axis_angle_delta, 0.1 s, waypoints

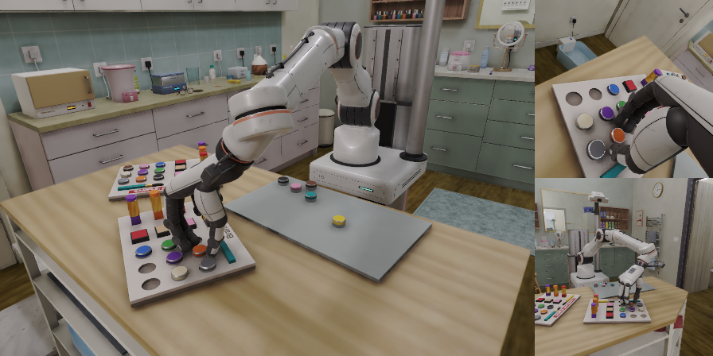R 781 50 39, -1 -1 -100, 20 -98 1, 31, tips 21 40 176, 34 93 178, 9 92 178, -14 61 79, -31 60 72. Base. Camera 1120 524 421, -69 -60 -40, -65 76 -3

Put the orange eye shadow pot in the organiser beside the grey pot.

position: -0.8 -0.2 1.0; rotation: 0.07 0.58 0.81 0.2; gripper: 3.2; thumb: 0.0 -0.1 0.0; index: 0.0 0.0 0.0; middle: 0.0 0.0 0.0; ring: 0.0 -0.2 0.3; little: 0.1 -0.2 0.3
base: 0.0 0.0 0.0
